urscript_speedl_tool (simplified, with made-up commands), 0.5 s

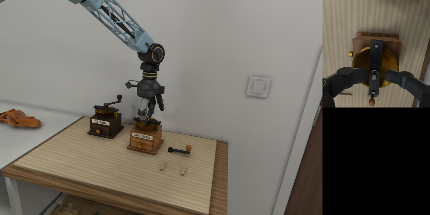R -33 409 925, -1 100 -3, 28 3 96, 29, tips 0 -28 158, 30 124 158, 0 25 160, -30 123 158. Camera 550, 2 36 93, 100 -6 0

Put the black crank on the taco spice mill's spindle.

speedl(in_tool([-0.157, -0.004, -0.008, -0.02, -0.01, -0.57]), a=5)
rq_move(200)
set_thumb([0.000, 0.000, 0.000])
set_index([0.000, 0.002, -0.002])
set_middle([0.000, 0.000, 0.000])
set_ring([0.000, 0.001, -0.002])
